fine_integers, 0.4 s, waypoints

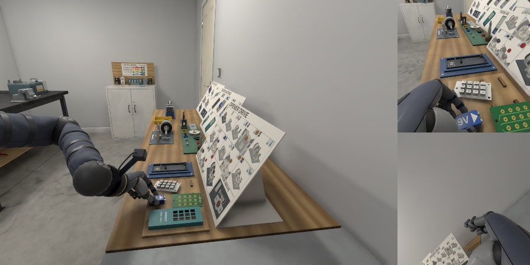R 434 -92 347, 5 100 6, 100 -5 4, 96, tips 15 -12 123, 21 106 124, 4 106 125, -13 107 122, -28 104 102. L 465 457 28, 54 19 -82, 33 -94 0, 12, tips 15 -27 124, 15 -64 125, 6 -44 73, -10 -40 65, -21 -39 59. Camera 629 -12 409, -7 94 -34, 100 8 2
43437,-9235,34743,-11810,-11781,-13014,9600,1492,-1201,12307,2112,10563,12425,393,10631,12533,-1256,10666,12163,-2815,10435,10224,46507,45655,2778,-28627,-4822,-8980,1214,1533,-2685,12419,1532,-6414,12525,607,-4384,7349,-996,-3996,6512,-2119,-3895,5876

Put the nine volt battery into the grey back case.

43412,-9241,34755,-11809,-11785,-13016,9600,1492,-1200,12307,2113,10562,12425,393,10631,12533,-1256,10666,12164,-2815,10434,10224,46526,45666,3478,-28625,-4823,-8982,0,1638,-4432,11902,1767,-4769,12009,610,-4392,6925,-992,-3991,6079,-2008,-3999,5446
